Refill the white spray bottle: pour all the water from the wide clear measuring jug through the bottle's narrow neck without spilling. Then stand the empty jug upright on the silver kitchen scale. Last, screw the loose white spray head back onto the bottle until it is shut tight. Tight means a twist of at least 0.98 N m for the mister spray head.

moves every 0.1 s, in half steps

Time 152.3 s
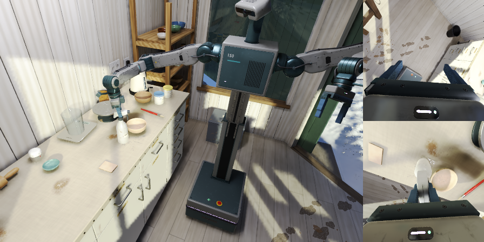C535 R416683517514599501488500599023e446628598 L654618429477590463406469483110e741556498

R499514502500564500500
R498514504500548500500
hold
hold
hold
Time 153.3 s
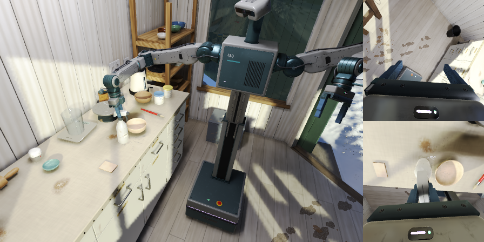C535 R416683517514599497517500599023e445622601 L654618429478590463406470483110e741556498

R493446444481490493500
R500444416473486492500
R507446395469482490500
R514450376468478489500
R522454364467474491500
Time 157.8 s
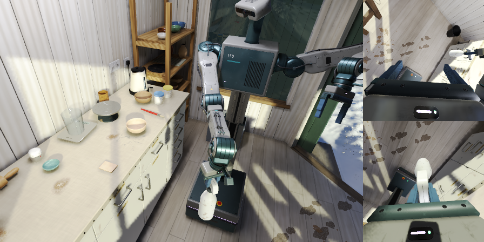C535 R538674389495599513406500466023e543629472 L654618429477590463406470483110e742556499

L472510513509496518500
L450520521518494533500
L430526527526490548500
L414530532537486562500
L399524536546478575500
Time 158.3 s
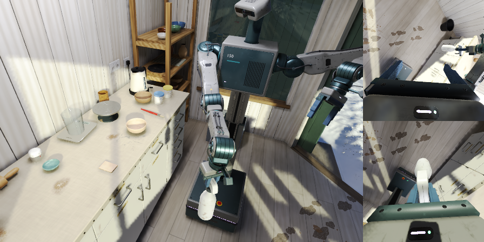C535 R537674389495599513406500466023e543629472 L644622433460587473416453473110e743563495

L388516536558470589500
L384500531568460599500
L389486520580452606500
L404474501591444612500e513656482
L427472477599434613500e511668492
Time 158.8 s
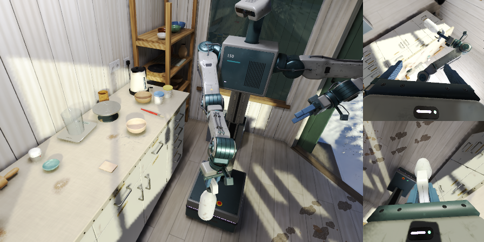C535 R538674389495599513406500466023e543629473 L623623437416554491468437429110e746586489

L458478449609428611500e504674511
L490496427619422609500
L522524411626418604500
L547562405629418596500
L567600410631418588500
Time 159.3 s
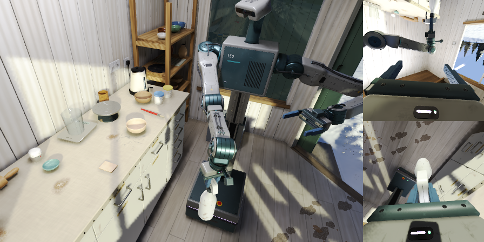C535 R538674389495599513406500466023e543629473 L619622425406506468533503406110e747619493

L579636427630422581500
L583662451625426572500
L580678476620432563500
L570682502611438555500
L557676525600446545500
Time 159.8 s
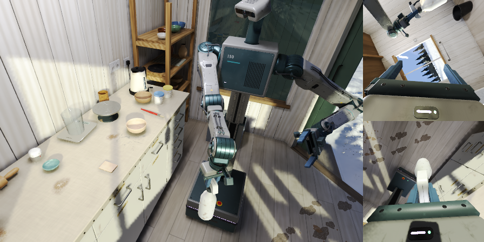C535 R538674389495599513406500466023e543630472 L633651412431510428544585470110e742644509

L543658540587456536500
L531632546572464530500
L522602543556474522500
L515568534540482514500
L509538522523490508500
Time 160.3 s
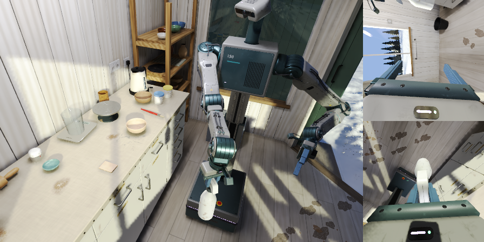C535 R537674389495599513406500466023e543629472 L641680419447539424522592532110e738655521

hold
hold
hold
L498496504
hold
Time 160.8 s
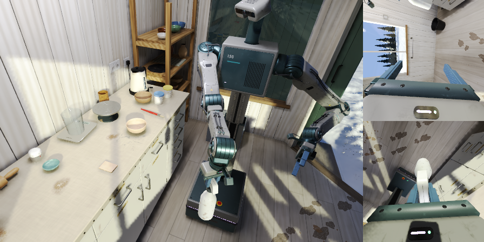C535 R538674389495599513406500466023e543629472 L642683420448541425520591536110e737655522

L498496504500500500500
L508520479507490508500
L520552443520474518500
L519584414532464531500
L506602403540460541500
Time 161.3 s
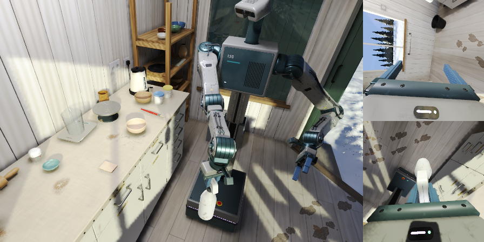C535 R538674389495599512406500466023e543629472 L644689413453544424509589545110e730665523

R498496504 L475608408544466547500
L444604418544472552500
L411594431543480554500
L385580444541488553500
L363562453539494554500
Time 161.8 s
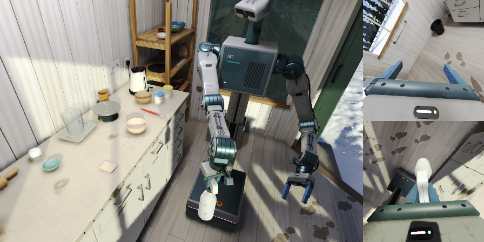C535 R538674389495599513406500466023e543630472 L634709397451550429472568568110e700688517

L348546461537500553500
L340528469533506551500
L335514475530510549500
L333498483527512546500
L332488490523514544500
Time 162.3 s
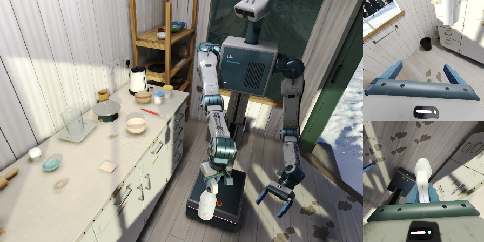C535 R537674389495599513406500466023e543630472 L603716390432545442456538581110e671697507

L333474494522516543500
L334466499518516542500
L337456503519518540500
L337448507517518539500
L340440511515520538500
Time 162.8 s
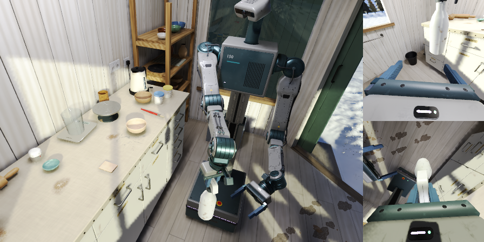C535 R537674389495599513406500466023e543630472 L571710390416531456458513590110e648696500

L344434517513520537500
L380444516509516528500
L425462513
hold
L491492505501502503500
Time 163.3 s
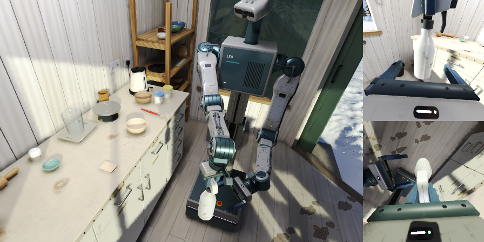C535 R537674389496599513406500466023e543630473 L549702392408518466466501594110e633693496

hold
hold
hold
L471496491
L445496481500500500493
